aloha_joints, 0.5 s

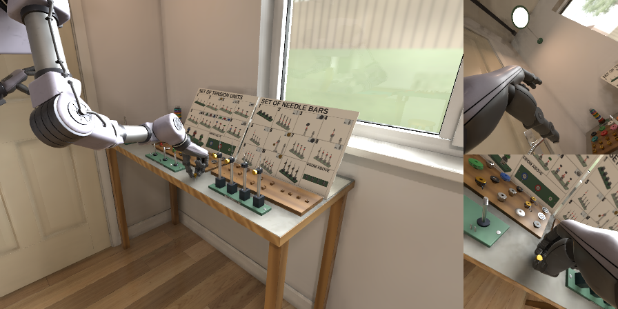R joints -28 30 105 3 -44 41, 332 -447 21, 0 0 -100, 94 -35 0, 10, tips 15 33 124, 21 59 125, 5 59 125, -11 41 66, -27 38 60. L joints -58 15 135 0 29 -1, 289 257 298, 92 -15 -37, -34 20 -92, 96, tips 15 12 123, 26 -105 124, 5 -106 125, -16 -106 122, -40 -102 103. Torso joints 621. Base. Camera -422 -943 434, 85 39 -35, 42 -91 1
[-1.005, 0.255, 2.355, 0.008, 0.498, -0.009, 1.00, 0.015, 0.012, 0.123, 0.026, -0.105, 0.124, 0.005, -0.106, 0.125, -0.016, -0.106, 0.122, -0.040, -0.102, 0.103, -0.497, 0.525, 1.838, 0.052, -0.769, 0.716, 0.11, 0.015, 0.033, 0.124, 0.021, 0.059, 0.125, 0.005, 0.059, 0.125, -0.011, 0.041, 0.066, -0.027, 0.038, 0.060, 0.621, 0.000, 0.000, 0.000]

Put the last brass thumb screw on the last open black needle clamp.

[-1.005, 0.255, 2.355, 0.008, 0.498, -0.009, 1.00, 0.015, 0.012, 0.123, 0.026, -0.105, 0.124, 0.005, -0.106, 0.125, -0.016, -0.106, 0.122, -0.040, -0.102, 0.103, -0.497, 0.525, 1.838, 0.052, -0.769, 0.716, 0.00, 0.015, 0.042, 0.122, 0.021, 0.053, 0.123, 0.005, 0.052, 0.123, -0.011, 0.041, 0.060, -0.027, 0.038, 0.055, 0.621, 0.000, 0.000, 0.000]
